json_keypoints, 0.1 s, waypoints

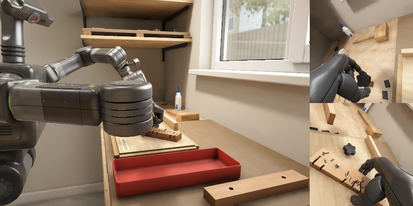R 458 -60 77, 0 0 -100, 77 64 0, 62, tips 15 8 124, 24 86 126, 6 85 125, -10 40 66, -21 39 60. L 472 190 172, 0 0 -100, -82 -57 0, 22, tips 16 -21 124, 15 -71 125, 7 -45 63, -10 -43 56, -22 -41 51. Base. Camera 204 -804 332, 35 92 -18, 94 -35 0
{"right": {"points": [458.0, -59.9, 196.6, 426.1, -85.9, 76.7, 489.3, -33.8, 76.5], "thumb": [15.2, 8.2, 124.5], "index": [23.6, 85.6, 125.6], "middle": [6.0, 84.7, 125.4], "ring": [-9.7, 40.2, 66.1], "little": [-21.4, 38.9, 59.7]}, "left": {"points": [471.5, 190.3, 292.4, 454.5, 178.4, 172.4, 489.2, 202.6, 172.5], "thumb": [16.5, -20.6, 124.0], "index": [15.1, -70.8, 125.1], "middle": [6.7, -45.0, 62.9], "ring": [-9.7, -43.3, 55.7], "little": [-21.8, -41.3, 50.9]}, "base": [0.0, 0.0, 0.000]}

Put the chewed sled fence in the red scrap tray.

{"right": {"points": [457.4, -60.0, 197.1, 431.3, -81.7, 77.0, 484.4, -38.0, 77.3], "thumb": [15.2, 15.0, 124.5], "index": [23.6, 78.7, 125.6], "middle": [5.9, 76.7, 125.4], "ring": [-9.7, 40.2, 65.4], "little": [-21.1, 38.9, 59.0]}, "left": {"points": [471.5, 190.2, 292.5, 460.9, 182.8, 172.5, 482.7, 198.0, 172.5], "thumb": [16.5, -34.0, 121.7], "index": [16.8, -58.6, 122.3], "middle": [6.7, -45.1, 62.9], "ring": [-10.2, -42.9, 55.8], "little": [-20.7, -39.7, 52.7]}, "base": [-0.2, 0.2, 0.000]}
